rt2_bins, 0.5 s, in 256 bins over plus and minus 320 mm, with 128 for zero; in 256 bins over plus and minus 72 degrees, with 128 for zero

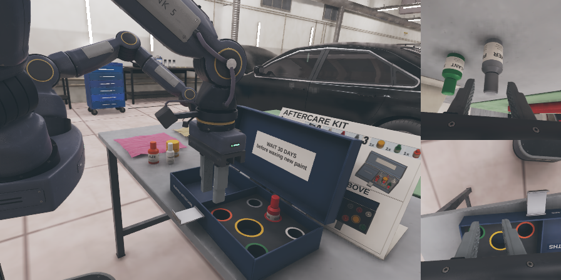R 417 -405 171, 0 0 -100, -15 99 0, 32. L 698 129 78, 56 -42 -72, 60 80 0, 47. Base. Camera 247 -770 403, 38 87 -32, 92 -39 4

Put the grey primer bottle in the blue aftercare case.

0 128 128 128 128 128 128 181 128 128 128 128 128 128 245 128 128 128
